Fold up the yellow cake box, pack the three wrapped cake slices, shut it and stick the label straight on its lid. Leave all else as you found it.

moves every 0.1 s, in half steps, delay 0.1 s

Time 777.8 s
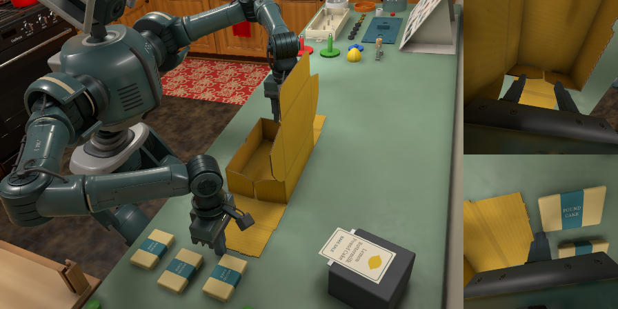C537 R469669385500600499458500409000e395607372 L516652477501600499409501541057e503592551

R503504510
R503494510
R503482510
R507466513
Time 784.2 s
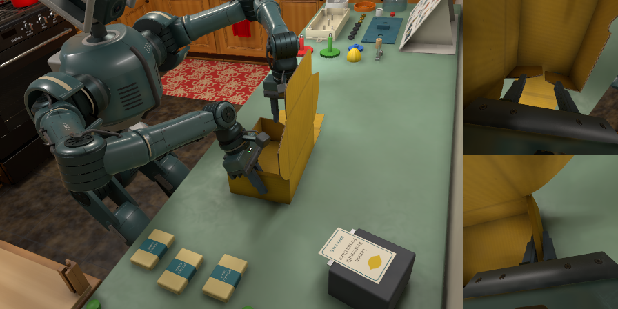C537 R496662423540590484461501408010e418599383 L516652477501600499409501542057e502591551

hold
R499500492492500505503
R497500488487500507507
R497504486483500508500 L498520502
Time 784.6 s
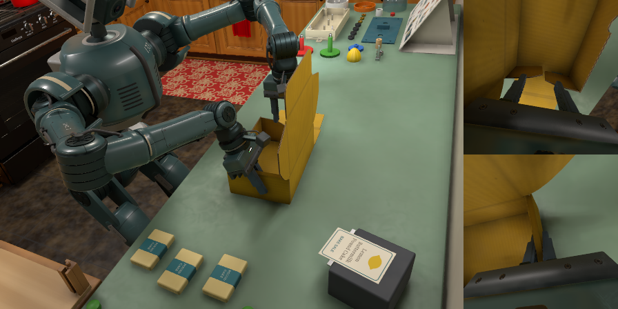C537 R496662423539591482461498408011e419599383 L516652477501600499409501542057e502591551

R497502486481500508500e520482518
R496506484483502508500
R496510484485502508500
R497518486
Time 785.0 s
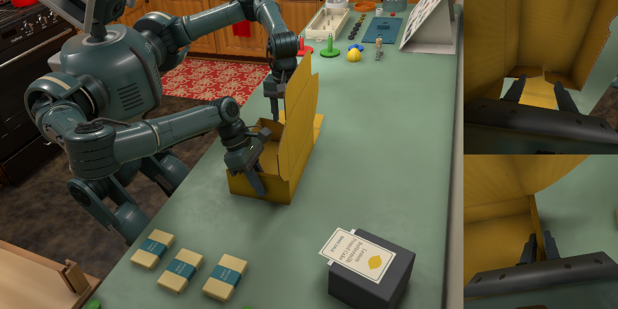C537 R496662422534589472462486409017e423596386 L516652477501600499409501542057e502592551

R497528486
R497538488
R497544488
R497548488497502506510
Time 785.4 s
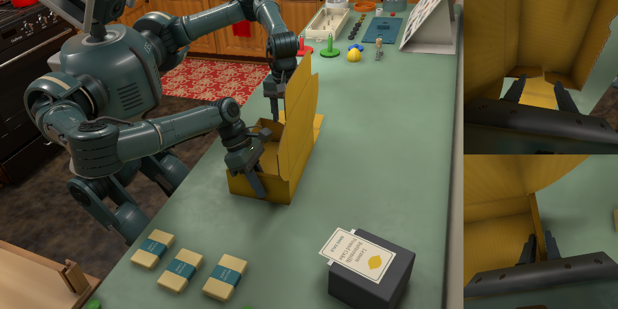C537 R496663421535589469462484409019e424597387 L516652477501600499409501542057e502592551

R497552488494500505505
R499546490
R501546488496500498503
R501544488494502497500
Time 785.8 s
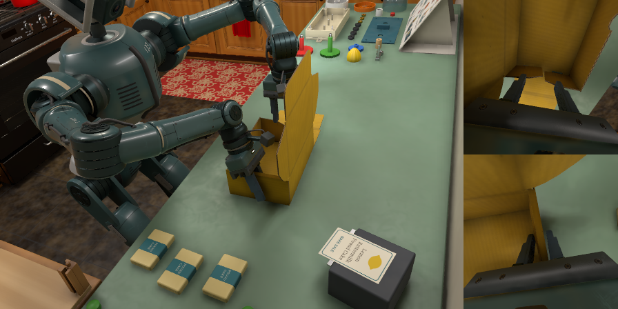C537 R495665421531590470462483409025e425598387 L516652477501600499409502542057e502592551

R503536488
R505518487
R505502489
R507500489
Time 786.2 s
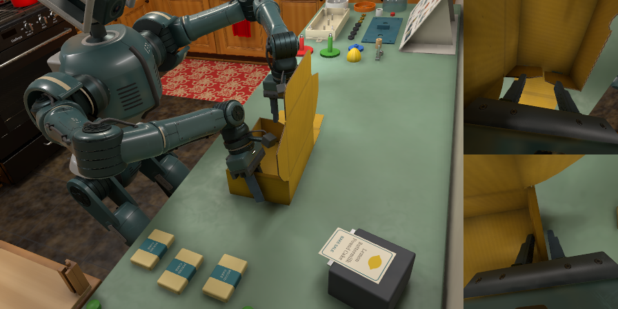C537 R495665421528591470463482409028e425598388 L516652477501600499409501542057e502592551

R505502491495500490503
hold
hold
hold
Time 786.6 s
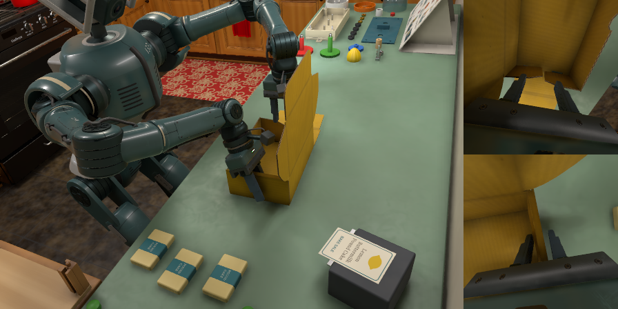C537 R495664421530590468461481410031e425597388 L516652477501600499409501542057e502592551

hold
R503496494500498498491
R503486494500498498486
R503486494
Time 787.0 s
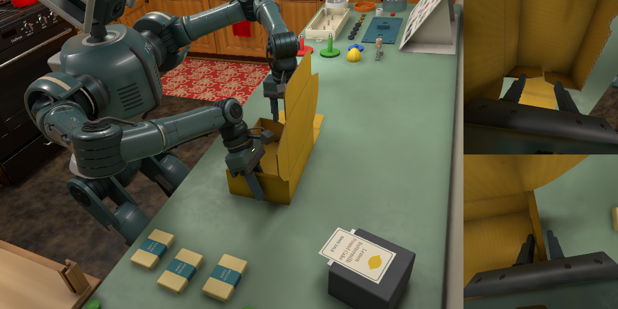C537 R495663421531590468462481410022e425597388 L516652477501600499409501542057e502592551

hold
R499510492
R499524492
R499530492
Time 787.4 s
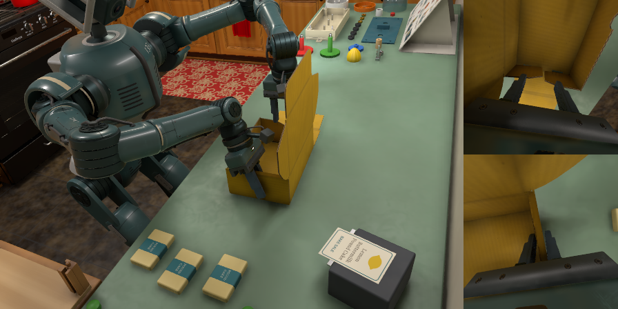C537 R495663421532590469462482409019e424597387 L515652477501600499409501542057e502592551

R499532494496502500509
R499542494496502500490
R499546494496502500510
R501548494494502501504e511514505
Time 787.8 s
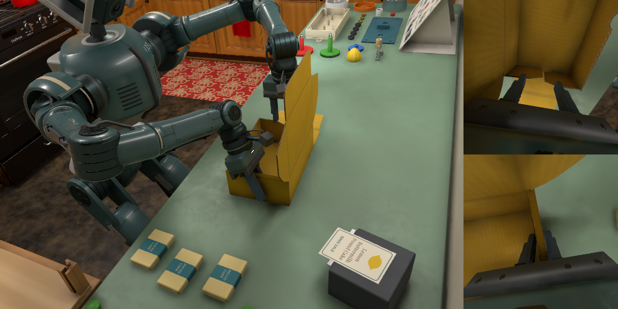C537 R495665421532590470462484409019e424598387 L515652477501600499409501542057e502592551

R501546492492500499505e511510507
hold
R503534492
R505518491
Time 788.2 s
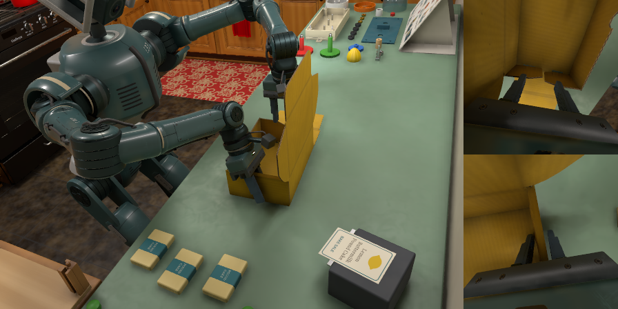C537 R495666421529591471463482409028e425598387 L515652477501600499409501542057e502592551

R505500493
R505498493
hold
R504506496497500494503
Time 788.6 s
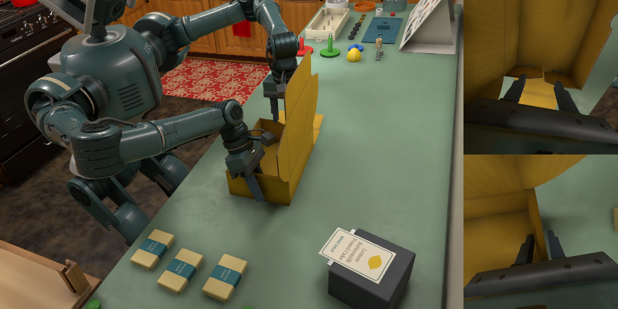C537 R495665420530590469462481409028e424597387 L516652477501600499409501542057e502592551

hold
hold
hold
R505498493498500496493
R507490493498498496489
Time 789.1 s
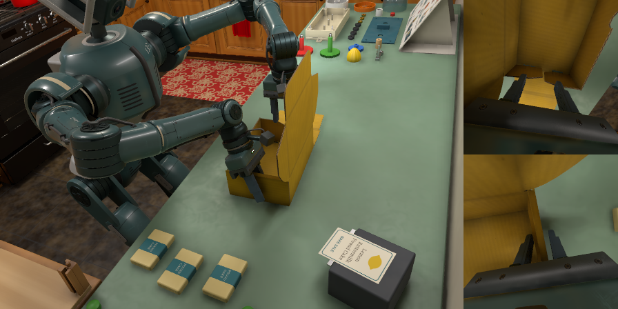C537 R495664420531590468462481409031e424597387 L516652477501600499409501542057e502592551

R505488493
R503488492
R501492494
hold
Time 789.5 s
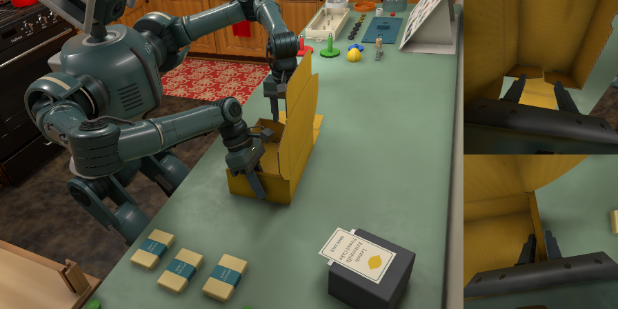C537 R496662420532589468463481409021e424596387 L516652477501600499409501542057e502592551

hold
R503506494
R503514494
R503518494
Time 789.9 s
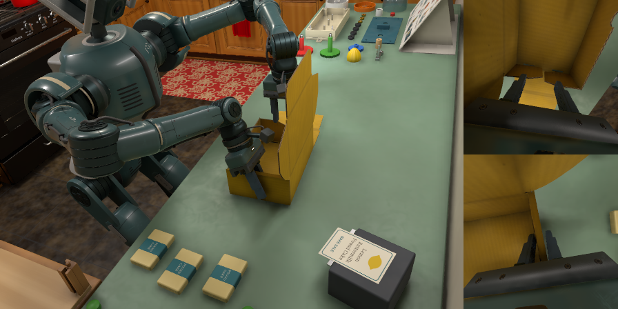C537 R496662420532589468463481409021e424596387 L516652477501600499409501542057e502592551

R501520494500500500500
R499526492500500500497
R499534490498500502508
R499542490
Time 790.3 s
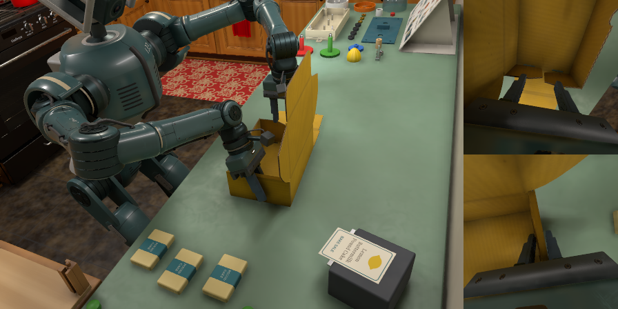C537 R496664420533589469463482409021e424597387 L515652477501600499409501542057e502592551

R499550488498498500510
R499550488496500498490
R501548486494500497491
hold
